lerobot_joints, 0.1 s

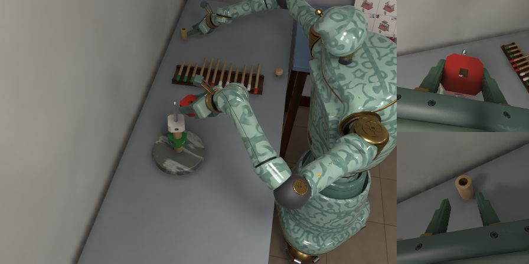R joints 95 82 -103 77 -142 30 53, 591 -679 69, 68 -38 -62, -49 -87 0, 45. L joints 109 39 -70 104 -123 75 3, 623 71 335, 57 -54 -62, -69 -72 -1, 58. Torso joints 194. Base. Camera 630 922 1232, -2 -63 -77, -100 5 -1
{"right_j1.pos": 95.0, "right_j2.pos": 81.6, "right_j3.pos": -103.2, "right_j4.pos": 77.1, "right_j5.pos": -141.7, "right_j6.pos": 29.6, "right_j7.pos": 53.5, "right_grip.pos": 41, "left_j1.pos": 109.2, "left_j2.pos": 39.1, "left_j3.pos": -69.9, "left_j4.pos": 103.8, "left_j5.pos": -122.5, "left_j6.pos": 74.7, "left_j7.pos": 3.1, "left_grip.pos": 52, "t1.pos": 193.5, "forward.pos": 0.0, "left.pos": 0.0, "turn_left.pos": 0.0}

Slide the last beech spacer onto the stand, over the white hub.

{"right_j1.pos": 94.6, "right_j2.pos": 80.3, "right_j3.pos": -103.4, "right_j4.pos": 74.8, "right_j5.pos": -140.0, "right_j6.pos": 28.3, "right_j7.pos": 52.7, "right_grip.pos": 41, "left_j1.pos": 109.2, "left_j2.pos": 39.1, "left_j3.pos": -69.9, "left_j4.pos": 103.7, "left_j5.pos": -122.5, "left_j6.pos": 74.7, "left_j7.pos": 3.1, "left_grip.pos": 43, "t1.pos": 193.6, "forward.pos": 0.1, "left.pos": -0.3, "turn_left.pos": 0.0}
